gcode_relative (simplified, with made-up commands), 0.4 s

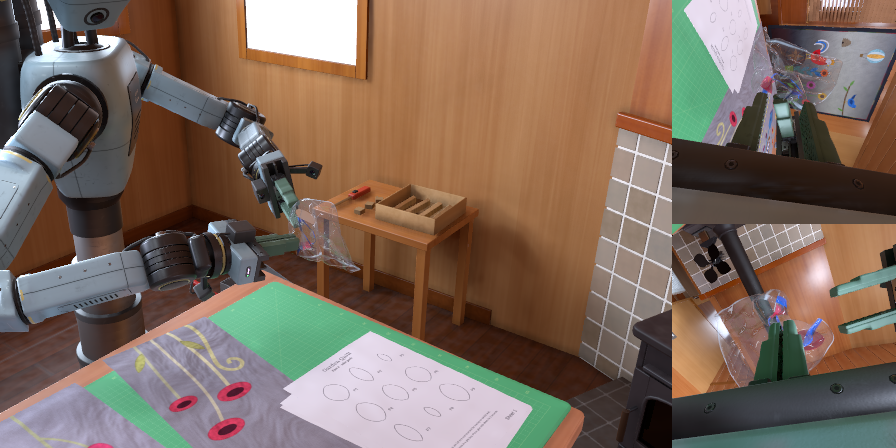R 376 -356 164, 88 47 -13, -44 88 17, 2. L 392 -267 180, 23 -96 -14, -19 -19 96, 34. Camera 311 -1371 661, 13 90 -42, 99 -13 1

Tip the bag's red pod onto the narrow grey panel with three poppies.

T1 G91 G1 X1.2 Y0.1 Z-0.1 A0.0 B0.2 C-0.5 S0.0
T2 G91 G1 X5.6 Y2.1 Z2.1 A-0.8 B-1.8 C0.5 S33.6
